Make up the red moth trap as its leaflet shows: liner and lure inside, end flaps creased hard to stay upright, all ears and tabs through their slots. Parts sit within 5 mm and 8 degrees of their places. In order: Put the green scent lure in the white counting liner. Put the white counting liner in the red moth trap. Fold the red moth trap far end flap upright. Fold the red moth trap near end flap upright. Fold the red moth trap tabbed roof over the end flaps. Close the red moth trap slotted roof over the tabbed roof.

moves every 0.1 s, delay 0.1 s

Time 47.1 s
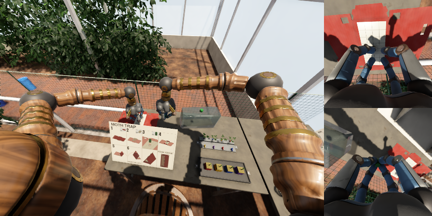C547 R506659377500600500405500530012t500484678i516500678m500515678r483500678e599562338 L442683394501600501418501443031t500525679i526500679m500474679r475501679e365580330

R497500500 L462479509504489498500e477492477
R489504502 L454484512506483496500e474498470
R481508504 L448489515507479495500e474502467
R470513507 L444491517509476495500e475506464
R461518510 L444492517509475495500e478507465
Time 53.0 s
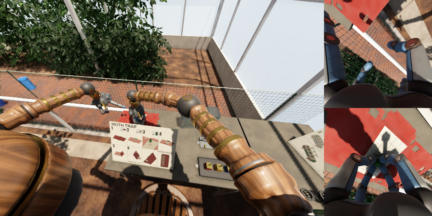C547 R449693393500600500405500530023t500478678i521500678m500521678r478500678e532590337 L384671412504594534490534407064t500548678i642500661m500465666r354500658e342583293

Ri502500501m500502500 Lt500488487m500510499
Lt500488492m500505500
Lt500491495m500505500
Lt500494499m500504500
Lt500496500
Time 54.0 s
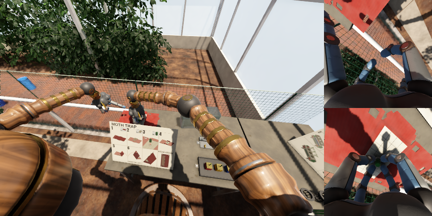C547 R449693393500600500405500530029t500476678i524500679m500524679r476500679e532590337 L384671412504594534490534407022t500522663i642500661m500480663r354500658e342583293

R501504499 Lt500499500i505500496m500499500r500500499
R501504499 Li503500497r499500499
R501503498 Li503500497r498500498
Li505500496
R501500498 Li503500497
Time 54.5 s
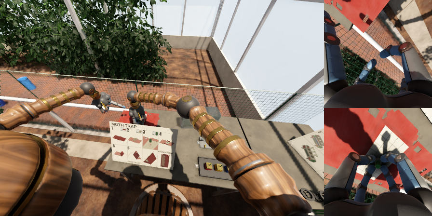C547 R449695393500600500405500530029t500476678i524500679m500524679r476500679e532591336 L384671412504594534490534407020t500520663i641500662m500481662r354500657e342583293

Rt500502500i497500500m500497500r503500500 Li507500494
Rt500504500i495500500m500496500r505500500
Rm500496500r505500500 Li505500496
Rt500504500i496500500m500495500r504500500
Rt500501499i497500498m500498499r503500498 Li501500499
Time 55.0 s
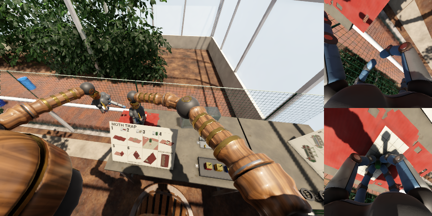C547 R449695393500600500405500530023t500479679i521500679m500521679r480500679e532592336 L384671412504594534490534407020t500520663i645500658m500480663r354500658e342583293

Rt500501499i496500497m500497498r504500497
Ri496500497r504500497
R501499498
Rm500499499
hold
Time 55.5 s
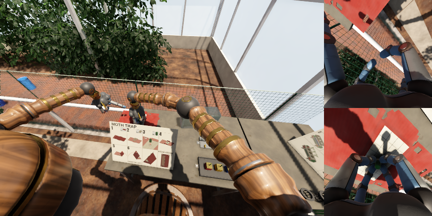C547 R449695392500600500405500530021t500479678i520500678m500520678r480500678e532592336 L384671412504594534490534407020t500520663i646500657m500480663r354500658e342583293

hold
R501498499500499500500
hold
R501498498500499500500t500502499
R501499498500498500500
hold
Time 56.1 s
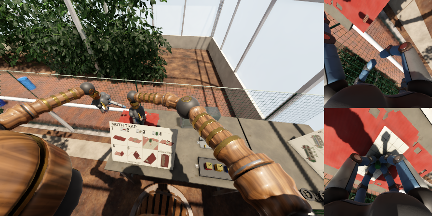C547 R449695392500600500404500528021t500480678i520500678m500520678r481500678e532592336 L384671412504594534490534407020t500520663i646500657m500480663r354500658e342583293

R501499499
hold
Ri498500499r502500499
Rt500501500i499500500m500499500r501500500
Rt500499500i501500500m500501500r499500500
Rt500498500i501500500m500502500r499500500
Rt500497500i502500500m500502500r498500500
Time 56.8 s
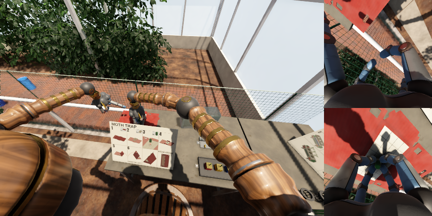C547 R449695393500600500404500528022t500479678i521500679m500520678r480500679e531592336 L384671412504594534490534407020t500520663i646500657m500480663r354500658e342583293

Ri502500500m500503500r498500500
Ri503500500m500502500r497500500
Rt500499500m500502500r497500500
Rt500499500i502500500m500502501r497500500
hold
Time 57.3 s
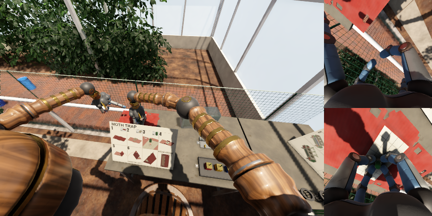C547 R449695393500600500404500528027t500476678i524500679m500523678r476500679e531592336 L384671412504594534490534407020t500520663i646500657m500480663r354500658e342583293

Rt500499500i501500500
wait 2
R501497498
R501494498
R502490499e497494500
R502487499e497492501
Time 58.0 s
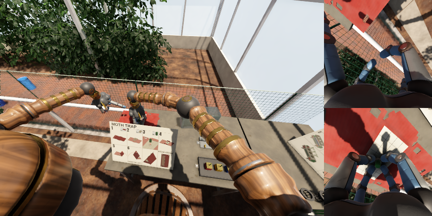C547 R449693393500600500404500528030t500475678i525500679m500525679r475500679e532590337 L384671412504594534490534407020t500520663i646500657m500480663r354500658e342583293

R501484499500500501500
R501482497500499502500 L502499499
R503482494501499505500 L507500500498500500500
R505483491502498510500 L514502501496500501500
R508486489503497516500e554496509 L523504503494500501500
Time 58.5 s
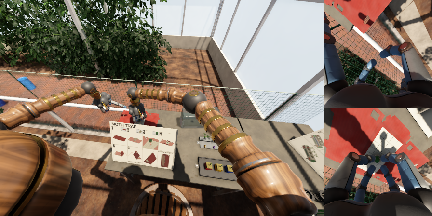C547 R450685391494600501404494526030t500475678i525500679m500525679r475500679e539586340 L386672413504595532490532406020t500520663i646500657m500480663r354500658e343583295

R510489485504496521500e564499506 L531506505492500501500e517498535
R511495481504495524500e570512499 L538508506490500502500e524498543
R512501479505494526500e572529490 L545510507488500502500e531501549
R512506478505494527500e568542482 L549512507487500502500e538504552
R510509479504495526500e558549475 L551512508486500502500e545506553
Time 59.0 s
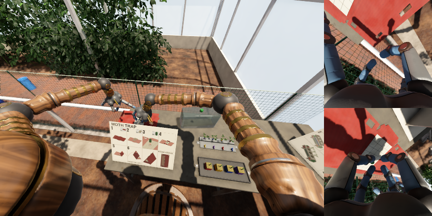C547 R453682382454589507413454515030t500475678i525500679m500525679r475500679e575589341 L405677416502599514489514402020t500520663i646500657m500480663r354500658e353582314

R508510483504496521500e542546474 L552512508486500502500e550509551
R506508488503497515500e526535478 L552513508487500502500e553511548
R503505492501498509500 L550514507489500501500e553513540
R502502496500499504500 L548514506492500501500e550512533
L542513505495500501500e543510525
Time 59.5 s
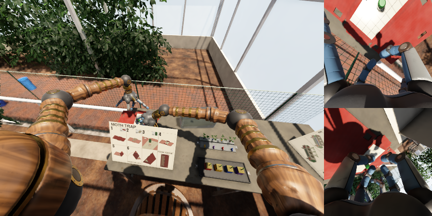C547 R455686376430571508429430508030t500475678i525500679m500525679r475500679e596608330 L433685420499599489489489401020t500520663i646500657m500480663r354500658e378587340

R501500498 L536511503
L527509502
L518505501
L510502500
hold
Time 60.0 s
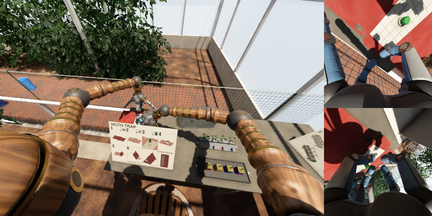C547 R455686376430571507430429508030t500475678i525500679m500525679r475500679e597609329 L448691422498599486489486402020t500520663i646500657m500480663r354500658e394591348

hold
hold
Rt500503501i501500501m500501501r500500501
Rt500516499i501502504m499502504r499501504
Rt500535493i509503509m499502507r491502509
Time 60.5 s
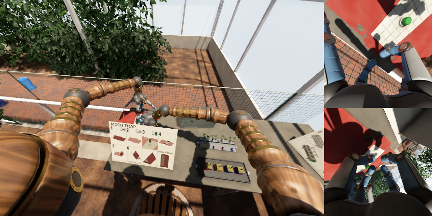C547 R455686376430571507430429508029t500477679i526500679m500525679r475500679e597609329 L449691422498599486489486402020t500520663i646500657m500480663r354500658e394591348

Rt500546484i507504509m499506509r492503509
Rt500538482i505504506r498503505
Ri496503501r504502501
Rt500510492i495501500m500500501r505501500
Rt500503498i495500499m500498499r504500499
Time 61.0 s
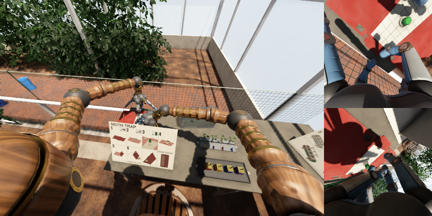C547 R455686376430571507430429508000t500526662i532505689m499534689r469504688e597609329 L449691422499599486489486402020t500520663i646500657m500480663r354500658e394591348

Rt500495504i487498488m500493491r513499488
Rt500489508i496496471m500492472r503497470
Rt500479514i502495452m501498452r497497453
Rt500475515i514497456m501505451r485498456
Rt500476515i515498473m501500465r485499473
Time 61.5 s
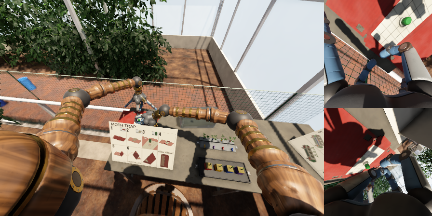C547 R455686376430571507430429508000t500521666i521501651m500536664r479501651e597609329 L449691422499599486489486402020t500520663i646500657m500480663r354500658e394591348

Rt500489506m500503486
Rt500497502i505500497m500503496r495500497
Rm500501496r498500499
R500501499m500501496 L501500498
R499505499 L501503498
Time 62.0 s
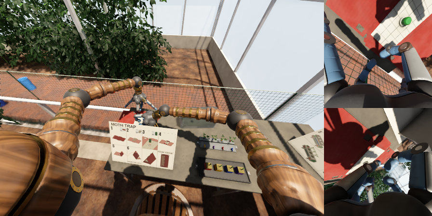C547 R455686376430571507430429508015t500500679i534500632m500534633r466500632e596609329 L449691422499599486489486402020t500520663i646500657m500480663r354500658e394591348

R497510499 L501507499
R496515499 L501511499
R496516499 L501512498
R498515499e492508498 L500510498
R499513499e493506499 L501509498
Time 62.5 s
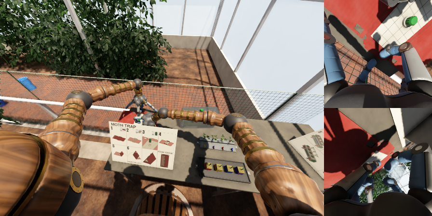C547 R453694376430571507430429508015t500500679i534500632m500534632r466500632e593613328 L449697422499599486489486402020t500520663i646500657m500480663r354500658e395594348

R500512499 L501507498
R500509498 L501505499
R500506498 L500503499
R500504498 L500502498
hold
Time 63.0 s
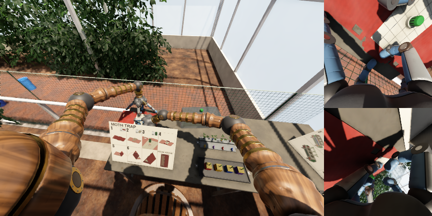C547 R453698376429571507430429508008t500507675i534500632m500534632r466500632e591616328 L449700422499599486489486402020t500520663i646500657m500480662r354500658e396597348

Rt500491505 L500500496
L500500494e501499501
Rt500489506 L500499494m499500502
Rt500487507 L500499494
Rt500485508 L500499494498500500500
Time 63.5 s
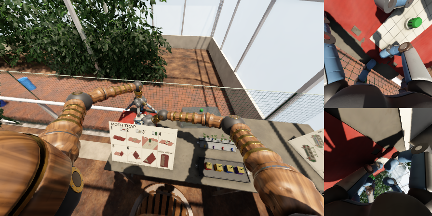C547 R453698376429571507430429508007t500507674i534500632m500534632r466500632e591616328 L449700421499599487489487401022t500520663i646500657m500478663r354500658e394596348

Rt500484509 L500497495m499503500
Rt500483509 L500495495497500501500m499504499
Rt500481509 L500494495495501501500m499506497
Rt500484508 L501493495495501500500
Rt500480510 L501493494495500500500m500509494
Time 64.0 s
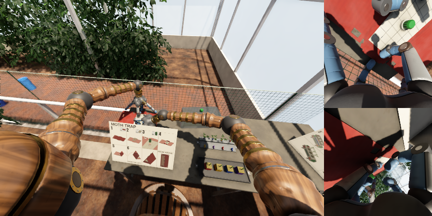C547 R452698376429570507430429508009t500505675i534500632m500534632r466500632e592616328 L448698420498598482489482402026t500520663i646500657m499474667r354500658e395595348

Rt500481509 L500494493495500501500m501511493
Rt500479510 L500494491495500501500m501513492
Rt500478510 L500495490496500501500
L500495491496500501500m501500500
Rt500480510 L500496490496500501500m501496502
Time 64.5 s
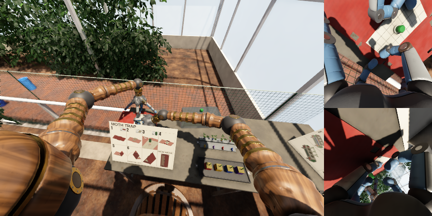C547 R452697377429570507430429508011t500504676i534500632m500534632r466500632e592616328 L448694416497596473489473404015t500520663i646500657m500485660r354500658e397594350

Rt500480510 L500497489496500500500
Rt500479510 L499499488496500500500
Rt500477511 L499501489496500501500e506501502
Rt500476511 L500504491496500501500e508502502
L500506492497500500500e507505502
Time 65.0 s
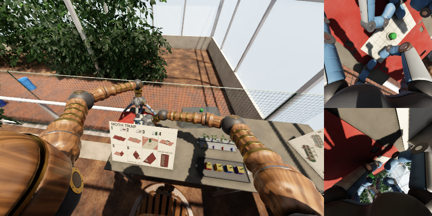C547 R452698377429570507430429508011t500503677i534500632m500534632r466500632e592616328 L447695410496594467490467406019t500520663i646500657m500481662r354500658e397595349

Rt500475511 L500508494498500500500
Rt500474511 L500506497
Rt500473511 L501503498
Rt500473511 L501501499m500499501
hold
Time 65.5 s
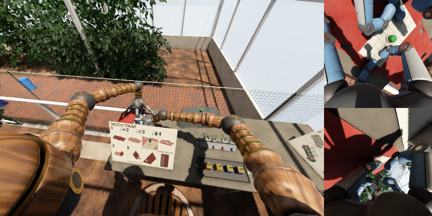C547 R452697377429570507430429508012t500502677i534500632m500534632r466500632e592616328 L447698409496594465490465407019t500520663i646500657m500481662r354500658e398597349

Rt500473512
Lm500498502
L500498499m500497502
R502508499t500474511 L499494500501499500500
L500491505505499500500
R502509499 L500490513509499499500m499500500
R502509499t500475511 L501493518510499499500m500501500
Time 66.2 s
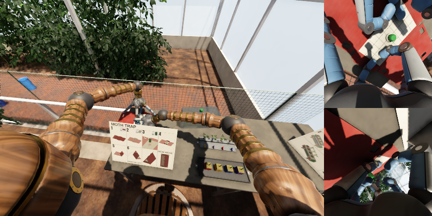C547 R452697377429570507430429508012t500502677i534500632m500534632r466500632e592616328 L447696410497595468490468406021t500520663i646500657m500479663r354500658e395595349

R502509499 L503498521510500499500m500501499
R502509499t500475512 L503502519509500499500e503499502
R502509499t500475512 L502503514507500499500e503500502
Rt500476512 L501502509e504501501
Rt500472512 L501501503502500500500
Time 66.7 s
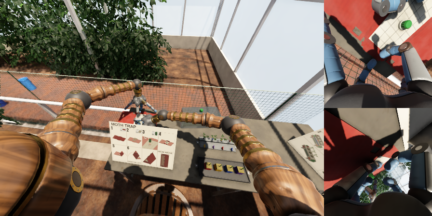C547 R452698377429570507430429508010t500505676i534500632m500534632r466500632e591616328 L448696421498599484491484402020t500520663i646500657m500480663r354500658e394594348

Rt500471512
Rt500471512
Rt500473513
L500500500
Rt500475512 L500503500
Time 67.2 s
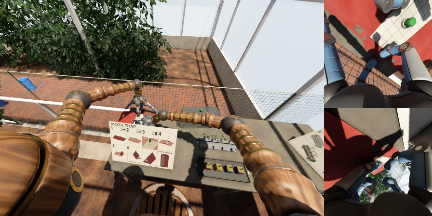C547 R452698377429570507430429508011t500504675i534500632m500534632r466500632e591616328 L448696422498599486491486401020t500520663i646500657m500480663r354500658e394594348

Rt500472512 L501506499
L501508499
L500508499
Rt500472513 L500506499
Rt500473513 L501503499
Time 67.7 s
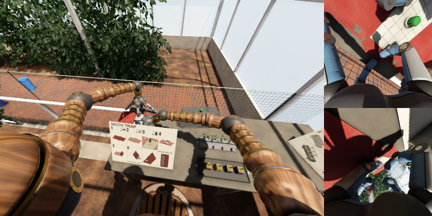C547 R452698377429570507430429508011t500504675i534500632m500534632r466500632e591616328 L447700422499599486491486401020t500520663i646500657m500480663r354500658e395596348

Rt500474512 L501501498
Rt500474512 L500500496m500499501
L500500495
Rt500474512 L500500495
Lm500501501
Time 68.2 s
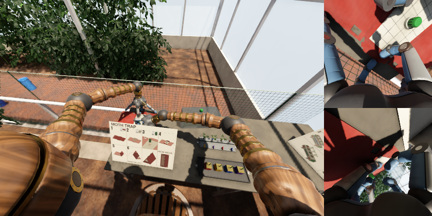C547 R452698377429570507430429508010t500505675i534500632m500534632r466500632e591616328 L447700421499599486491486401021t500520663i646500657m500479662r354500658e394597348

hold
Rt500475512
Lm501503500
hold
Lm501504500
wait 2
L500502496m501504499
hold
L500501495m501505499
L500500495m501505498
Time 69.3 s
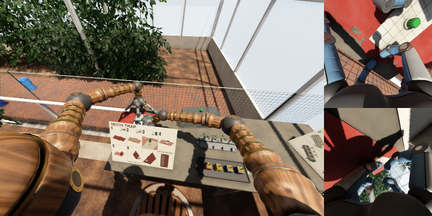C547 R452698377429570507430429508009t500505675i534500632m500534632r466500632e591616328 L447700421499599487491487401022t500520663i646500657m500478664r354500658e393596347

L500499495498500500500m501506497
L500497494496500500500m501507496
L500496495496500500500m501509495
L500496495496500501500
L500497495m501512493
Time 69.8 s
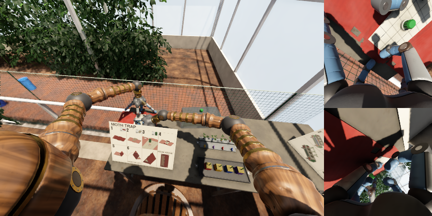C547 R452698376429570507430429508009t500505675i534500632m500534632r466500632e592616328 L447698419499599483491483402026t500520663i646500657m500475667r354500658e394596347

Lm500514491
L500499496499500500500m500515490
Lm500516489
Lm500516489
Lm500517489
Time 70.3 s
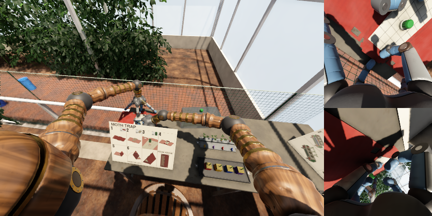C547 R452698376429570507430429508009t500505675i534500632m500534632r466500632e591616328 L447698419498598482491482402025t500520663i646500657m500475665r354500658e395596348

L501500495m500517489
L501499494498500500500m500517489
L500498493497500500500m500517489
L500497492496500501500m501517489
L500497490495500501500m501516490
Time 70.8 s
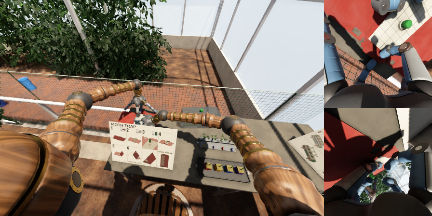C547 R452698376429570507430429508009t500505675i534500632m500534632r466500632e591616328 L447696419499598480491480402020t500520663i646500657m500480661r354500658e395595348

L500498488495500501500m501511495
L499496491496500501500m500496504e505498503
Rt500474512 L500495492496500500500m500489509e505496504
L500497490496500500500m499487509
L499498489496500501500
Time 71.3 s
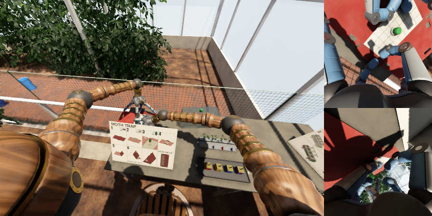C547 R452698376429570507430429508010t500505675i534500632m500534632r466500632e592616328 L447694414498596472491472404014t500520663i646500657m500487659r354500658e396594349

Rt500475512 L499499490496500501500
L500502491496500500500
L500504491497500500500m500499500
L500506492497500500500
L500507494
